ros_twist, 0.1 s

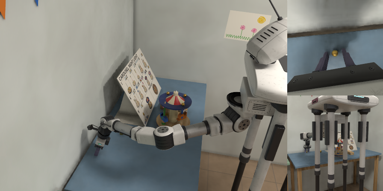R 952 15 817, 31 3 -95, 12 -99 1, 43. Base. Camera 462 1148 1912, 17 -84 -51, -98 -21 3

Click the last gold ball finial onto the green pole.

twist: {linear: {x: 0.000, y: 0.000, z: 0.000}, angular: {x: 0.00, y: 0.00, z: 0.00}}
gripper: {position: 0.003}
cmd_vel: {linear: {x: 0.000, y: 0.000}, angular: {z: 0.00}}
